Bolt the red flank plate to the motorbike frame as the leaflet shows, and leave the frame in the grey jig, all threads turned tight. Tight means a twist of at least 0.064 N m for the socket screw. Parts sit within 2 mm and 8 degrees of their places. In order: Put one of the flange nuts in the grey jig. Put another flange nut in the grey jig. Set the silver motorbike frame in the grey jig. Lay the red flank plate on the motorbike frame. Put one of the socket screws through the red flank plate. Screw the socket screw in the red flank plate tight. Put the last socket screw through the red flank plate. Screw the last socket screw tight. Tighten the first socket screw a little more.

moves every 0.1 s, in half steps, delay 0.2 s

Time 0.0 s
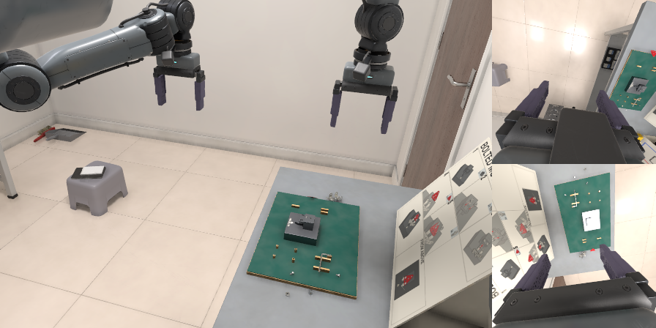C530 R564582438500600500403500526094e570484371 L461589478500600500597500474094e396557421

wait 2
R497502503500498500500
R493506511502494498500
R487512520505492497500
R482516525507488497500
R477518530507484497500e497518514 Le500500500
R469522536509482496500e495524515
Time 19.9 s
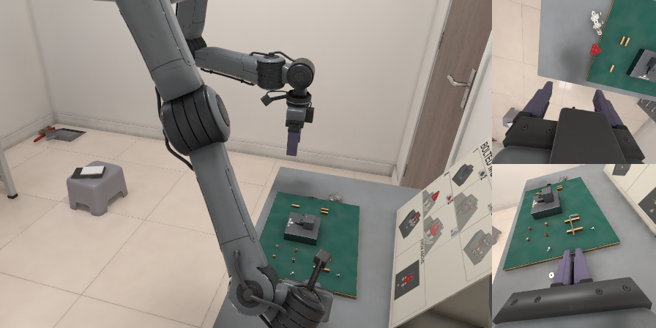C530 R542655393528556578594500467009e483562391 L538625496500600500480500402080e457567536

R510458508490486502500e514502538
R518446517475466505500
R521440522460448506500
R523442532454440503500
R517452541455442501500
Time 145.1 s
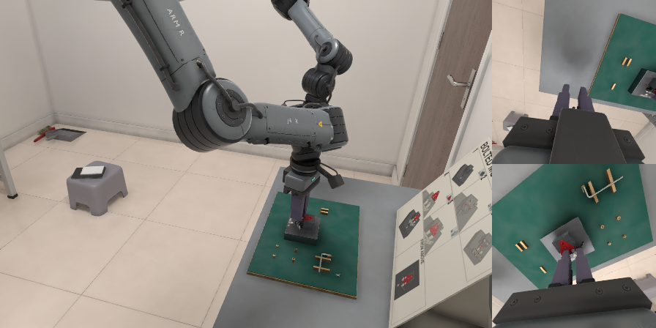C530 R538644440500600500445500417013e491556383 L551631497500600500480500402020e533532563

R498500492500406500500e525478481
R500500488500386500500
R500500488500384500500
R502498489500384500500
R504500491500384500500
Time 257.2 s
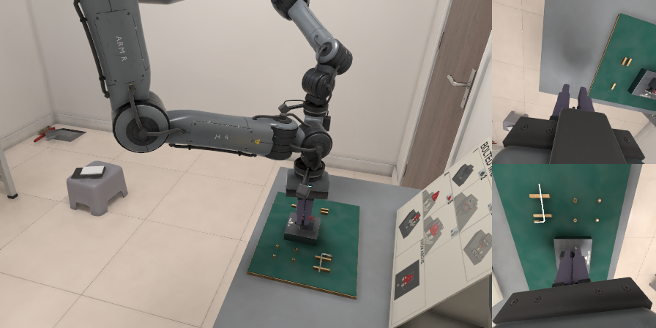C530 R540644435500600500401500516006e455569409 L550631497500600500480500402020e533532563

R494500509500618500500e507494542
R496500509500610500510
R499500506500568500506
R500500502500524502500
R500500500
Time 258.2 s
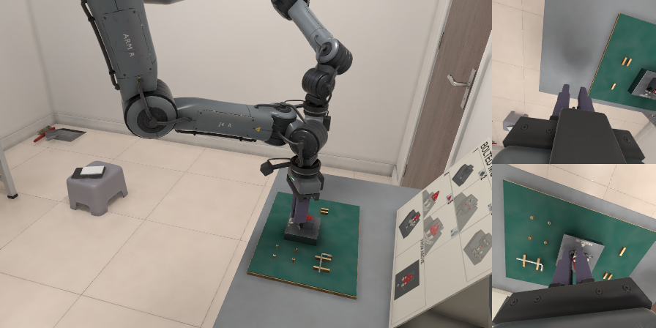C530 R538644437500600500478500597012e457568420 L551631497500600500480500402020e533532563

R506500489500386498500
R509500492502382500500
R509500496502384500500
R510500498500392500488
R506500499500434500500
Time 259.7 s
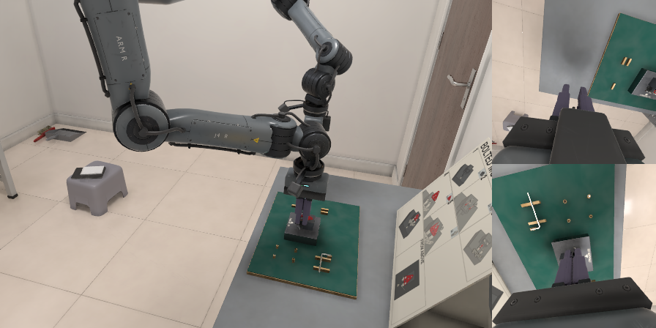C530 R539644436500600500411500546006e455569412 L550631497500600500480500402020e533532563

R496500509500610502500
R497500507500568502500
hold
R500500500500504500500
hold
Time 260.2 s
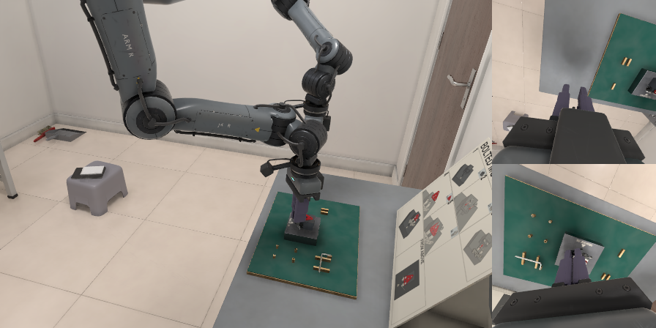C530 R538644437500600500476500597006e457568420 L551631497500600500480500402020e533532563

R500500500500500500510
R500500500500500500507
hold
hold
hold
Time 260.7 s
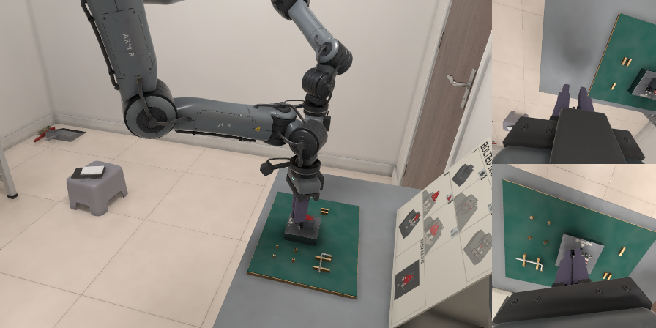C530 R538644437500600500478500597013e457568420 L551631497500600500480500402020e533532563

hold
hold
hold
R501500496500460500500
R503500493500422500500
R504500489500410500500
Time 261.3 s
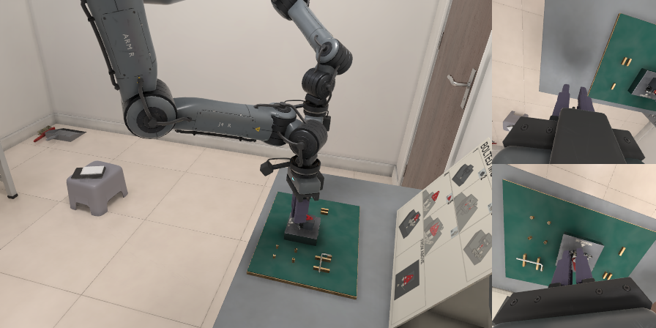C530 R538644438500600500474500596013e457568420 L551631497500600500480500402020e533532563

R505500493500416500487
R504500497500448500500
hold
R500500502502498500500
hold
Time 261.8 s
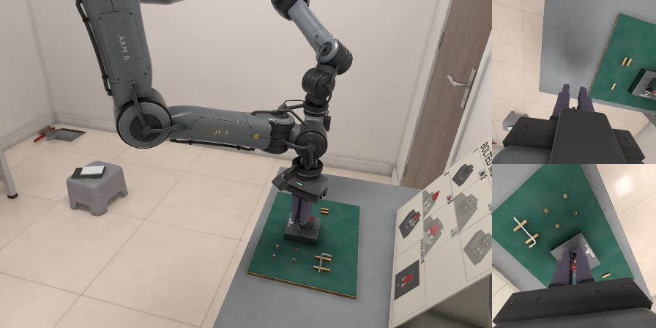C530 R539644436500600500420500560013e456569412 L551631497500600500480500402020e533532563

R500500500
R498500500500508500500
R496500503500540500500
R495500505500574500500
R495500507500588500500
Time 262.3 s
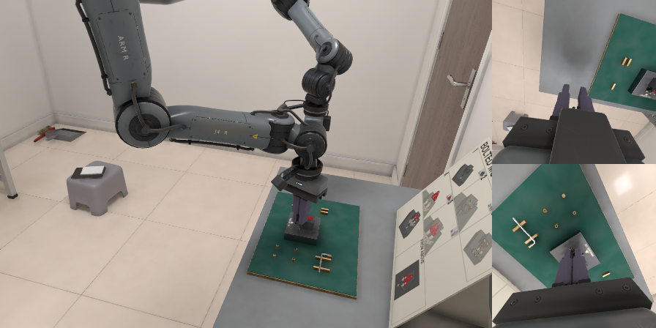C530 R538644436500600500424500565006e455569413 L551631497500600500480500402020e533532563

R497500507500584500500e510492539
R499500504500552500500
hold
R500500500
hold
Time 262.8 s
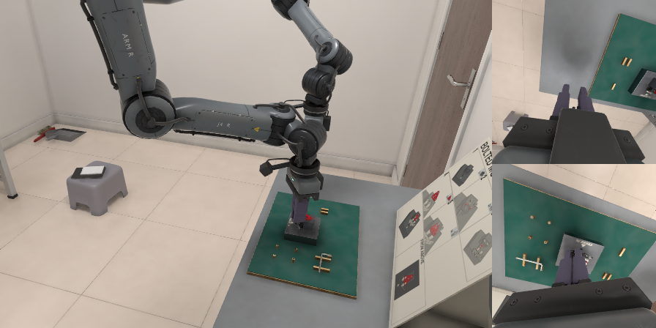C530 R537644437500600500477500597006e456568420 L551631497500600500480500402020e533532563

R500500500500500500510
R500500500500500500507
hold
hold
hold
hold
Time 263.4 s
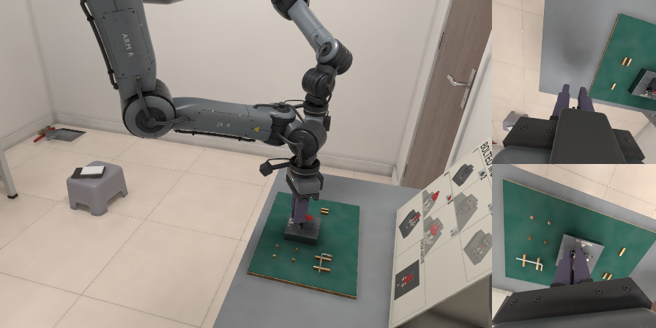C530 R537644437500600500477500597016e456568420 L551631497500600500480500402020e533532563

hold
hold
R494484481500506500500
R487468458500510500500
R476470425498516502500
R467478401500522502540
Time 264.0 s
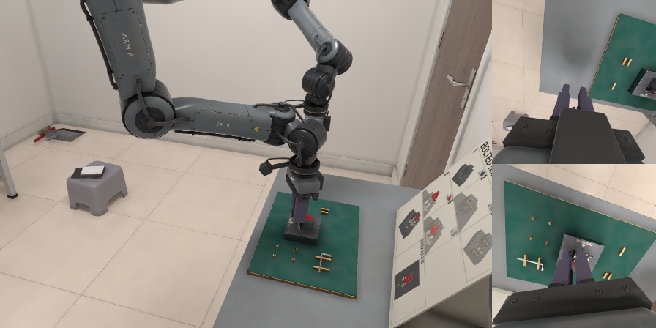C530 R537642436501600500479500598013e455568419 L551631498500600500480500402020e533532563

R465482391500526500540
R465482391500526500540
R467482390500526500540
R465482391500526500529
R465482391498526502500
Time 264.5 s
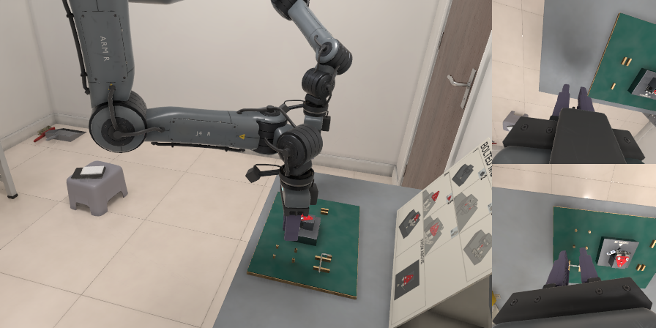C530 R529636410500600500499500600031e445569407 L550631497500600500480500402020e533532563

R469484398498522502500
R481490437500514500500
R494496481
R500500502
R500500500498500500500
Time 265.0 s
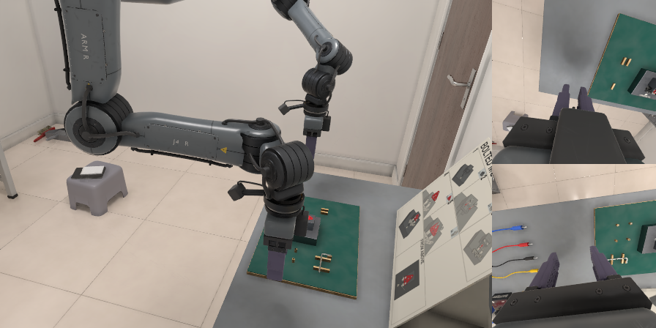C530 R521631384500600501520499598060e439569404 L551631497500600500480500402020e533532563

hold
hold
hold
hold
hold
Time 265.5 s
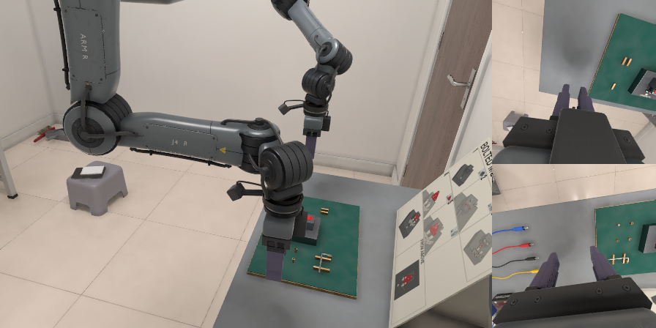C530 R521631384500600500520500598060e439569404 L550631497500600500480500402020e533532563

hold
hold
hold
hold
hold
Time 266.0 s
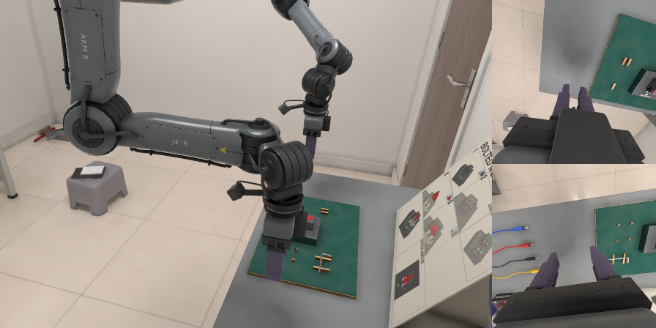C530 R521631384500600500520500598060e439569404 L551631497500600500480500402020e533532563

hold
hold
hold
hold
hold
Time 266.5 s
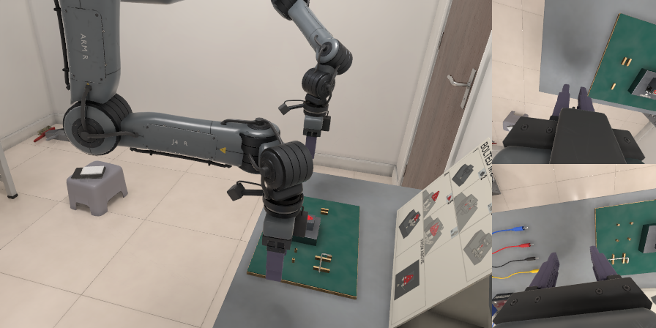C530 R521631384500600500520500598060e439569404 L551631497500600500480500402020e533532563

done
